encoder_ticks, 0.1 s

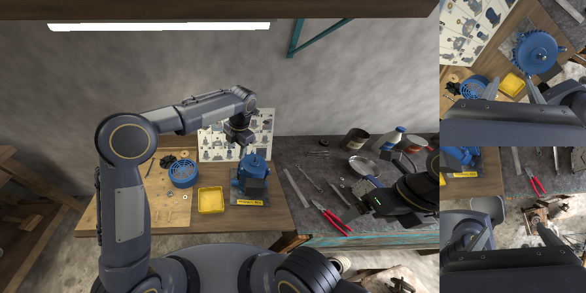R joints -28 -40 -24 114 -36 104 1, 173 -381 1172, 0 0 -100, 0 -100 0, 104. L joints -31 45 17 68 -26 84 -1, 456 -80 1121, 0 0 -100, -80 -60 0, 57. Torso joints 560. Base. Camera 52 -4 1575, 69 -2 -73, -3 -100 0
1727,1593,1780,3350,1638,3230,2064,104,1690,2563,2245,2825,1751,3003,2034,57,560,0,0,2048

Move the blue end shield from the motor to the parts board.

1727,1593,1780,3350,1638,3230,2064,104,1630,2632,2263,2725,1741,3049,1994,57,560,0,0,2048
